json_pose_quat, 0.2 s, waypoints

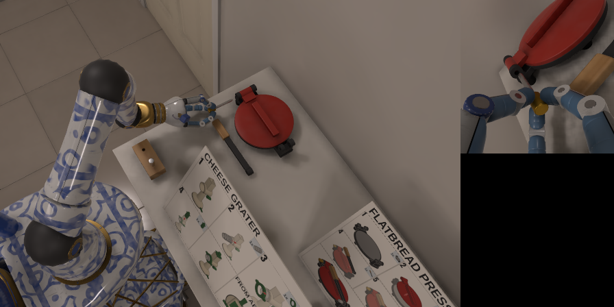R 564 182 50, 90 -29 -33, -39 -19 -90, 10, tips 0 -12 145, 10 6 146, -13 7 146. Base. Camera 251 -328 1162, 23 30 -92, 83 -56 3
{"arm": {"position": [0.564, 0.182, 0.050], "rotation": [0.264, -0.574, 0.577, -0.516], "gripper": 0.010, "thumb": [0.000, -0.012, 0.145], "index": [0.010, 0.006, 0.146], "middle": [-0.013, 0.007, 0.146]}, "base": [0.000, 0.000, 0.000]}

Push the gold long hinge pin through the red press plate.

{"arm": {"position": [0.564, 0.182, 0.048], "rotation": [0.265, -0.576, 0.576, -0.516], "gripper": 0.021, "thumb": [-0.001, 0.011, 0.130], "index": [-0.021, -0.008, 0.121], "middle": [0.020, -0.012, 0.119]}}
